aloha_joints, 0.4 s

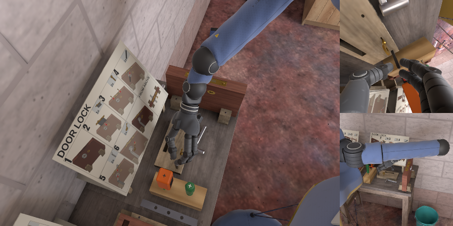R joints 92 48 -122 121 -28 15 -6, 536 -44 895, -22 67 -71, -92 9 38, 13, tips 0 -19 176, 15 17 178, -15 17 178. Torso joints 761. Base. Camera 355 164 1769, 32 -34 -89, -79 -62 -5
[1.602, 0.838, -2.129, 2.119, -0.493, 0.253, -0.111, 0.09, 0.000, -0.019, 0.176, 0.015, 0.017, 0.178, -0.015, 0.017, 0.178, 0.761, 0.000, 0.000, 0.000]

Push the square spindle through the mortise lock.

[1.582, 0.813, -2.136, 2.115, -0.467, 0.224, -0.100, 0.09, 0.000, -0.019, 0.176, 0.015, 0.016, 0.177, -0.015, 0.017, 0.178, 0.759, 0.000, 0.000, 0.000]
